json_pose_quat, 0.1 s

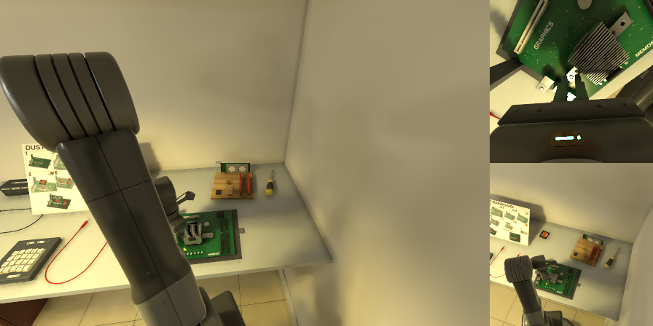R 385 -22 42, 0 0 -100, -91 -42 0, 13. Base. Camera -92 -42 651, 72 -39 -57, -48 -88 0
{"arm": {"position": [0.385, -0.022, 0.042], "rotation": [0.001, 0.842, -0.539, 0.000], "gripper": 0.013}, "base": [0.000, 0.000, 0.000]}

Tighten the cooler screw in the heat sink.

{"arm": {"position": [0.383, -0.023, 0.042], "rotation": [0.001, 0.913, -0.409, 0.000], "gripper": 0.007}}
